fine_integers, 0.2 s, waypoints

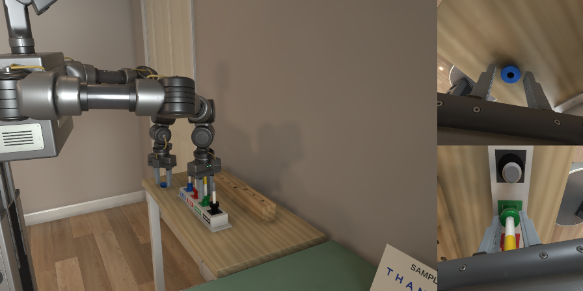R 555 -67 77, 0 0 -100, -90 -44 0, 29. L 442 227 18, 0 0 -100, 74 -67 0, 45. Base. Camera 326 -1184 582, 23 93 -28, 97 -25 -2
55535,-6728,7678,26640,-16646,-80,2888,44177,22669,1830,-28654,-12762,-12,4520,0,0,0

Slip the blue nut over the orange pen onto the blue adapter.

55535,-6735,7589,21631,-22793,-80,2411,44209,22680,1873,-28659,-12778,-41,2720,13,0,2
